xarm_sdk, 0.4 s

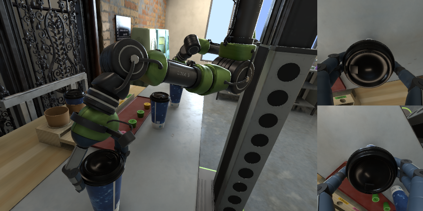R 278 -174 150, 0 0 -100, -81 58 0, 83, tips 0 -50 145, 12 50 146, -12 51 146. L 333 522 151, 0 0 -100, 35 94 0, 83, tips 0 49 145, 12 -51 146, -12 -51 146. Base. Camera 166 746 438, 20 -88 -43, -96 -26 7
right.set_servo_cartesian([278.3, -174.2, 149.8, -180.0, -0.1, -125.7])
right.set_gripper_position(559)
right.move_thumb(0.0, -49.6, 145.0)
right.move_index(11.5, 50.0, 146.3)
right.move_middle(-11.5, 50.8, 146.1)
left.set_servo_cartesian([332.7, 522.3, 151.2, -179.9, 0.2, 159.5])
left.set_gripper_position(560)
left.move_thumb(0.0, 49.5, 145.0)
left.move_index(11.5, -50.8, 146.4)
left.move_middle(-11.5, -50.5, 146.3)
base.move(0.0, 0.0, 0.0)

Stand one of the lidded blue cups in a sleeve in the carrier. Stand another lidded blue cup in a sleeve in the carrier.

right.set_servo_cartesian([306.8, -166.6, 208.0, -180.0, -0.1, -125.7])
right.set_gripper_position(458)
right.move_thumb(0.0, -26.2, 142.8)
right.move_index(11.5, 31.3, 146.0)
right.move_middle(-11.5, 30.1, 145.3)
left.set_servo_cartesian([358.0, 502.8, 209.9, -179.9, 0.2, 157.3])
left.set_gripper_position(458)
left.move_thumb(0.0, 26.6, 142.7)
left.move_index(11.5, -31.7, 145.8)
left.move_middle(-11.5, -31.5, 145.7)
